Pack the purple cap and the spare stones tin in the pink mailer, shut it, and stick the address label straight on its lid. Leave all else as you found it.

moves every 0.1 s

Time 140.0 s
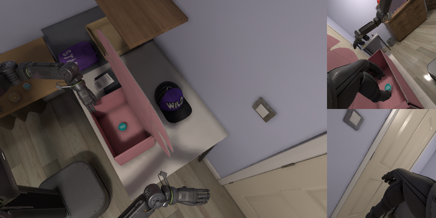C566 R534738259550585516586452485081t512490603i517589604m503589605r490590602l476588586e434722206 L409741355504600494440508580035t513484604i520437605m506437605r492466556l482467550e322708382

B478446528
B476442530
B475439531
B474436532
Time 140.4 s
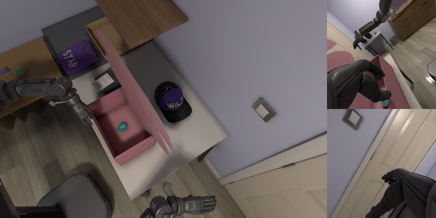C566 R540738251548585520587452493081t512490603i517589604m503589605r490590602l476588586e445722190 L407741337505600494434508574035t513484604i520437605m506437605r492466556l482467550e318708356

B473434534
B472432535
B472432535
B473432535
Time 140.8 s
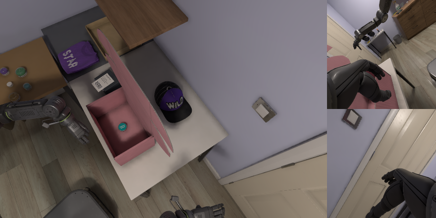C566 R547739243546585525588452502081t512490603i517589604m503589605r490590602l476588586e459722173 L406740314506600495426508567035t513484604i520437605m506437605r492466556l482467550e315708324

B473432535
B473433534
B473435533
B474438532
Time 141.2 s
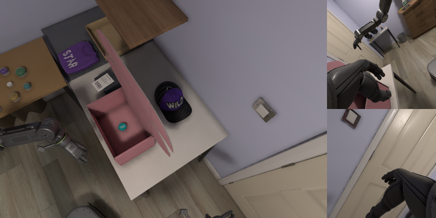C566 R556739236543585529587452511081t512490603i517589604m503589605r490590602l476588586e474722157 L408740292506600495420508559035t513484604i520437605m506437605r492466556l482467550e317708293

B476441530
B477445528
B479449526
B481454524
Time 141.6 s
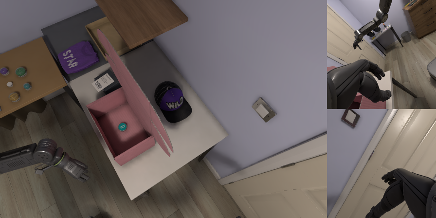C566 R563739230541585533586452517081t512490603i517589604m503589605r490590602l476588586e489722145 L411740276506600496416507553035t513484604i520437605m506437605r492466556l482467550e320708267

B483459522
B485464519
B487470515
B490477512
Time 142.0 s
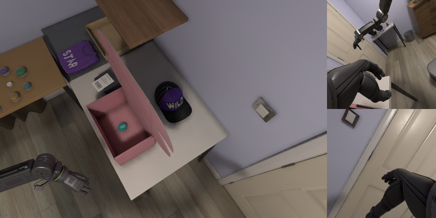C566 R569739227539585535585452523081t512490603i517589604m503589605r490590602l476588586e499722138 L414740262506600496412507547035t513484604i520437605m506437605r492466556l482467550e323708250

B493484509
B496490505
B498495502
B501496504
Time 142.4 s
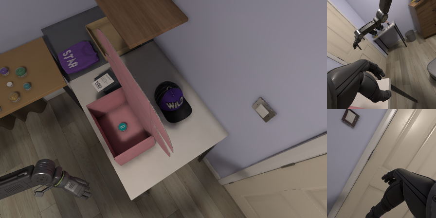C566 R570739226538585536584452525081t512490603i517589604m503589605r490590602l476588586e502722136 L415741258507600496411508546035t513484604i520437605m506437605r492466556l482467550e325708244

B503491510
B505484517
B507477524
B509472531
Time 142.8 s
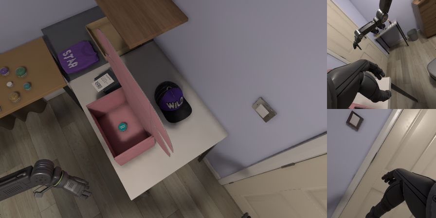C566 R571738234537585537583452528081t512490603i517589604m503589605r490590602l476588586e508722140 L415741259507600497409508542035t513484604i520437605m506437605r492466556l482467550e326708240

B511466537
B513460543
B515455549
B517451554
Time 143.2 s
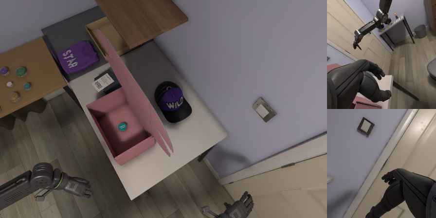C566 R575738254532585542579452539081t512490603i517589604m503589605r490590602l476588586e524722153 L416741259507600498405508530035t513484604i520437605m506437605r492466556l482467550e330708230

B519447558
B521443562
B522439567
B523437570
